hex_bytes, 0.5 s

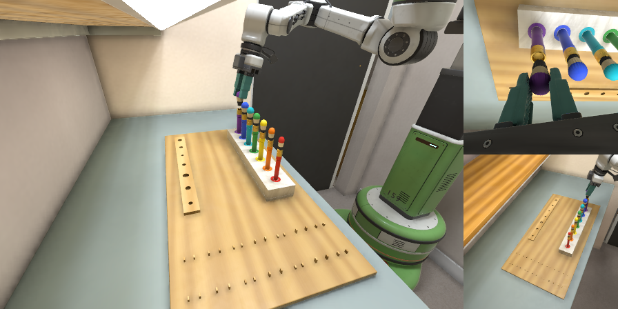R 32 183 719, -22 97 -14, 52 0 -86, 25. Camera 1293, 1 51 86, 100 -1 0

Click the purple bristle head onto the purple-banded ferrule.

82B7F6863800800801FEC
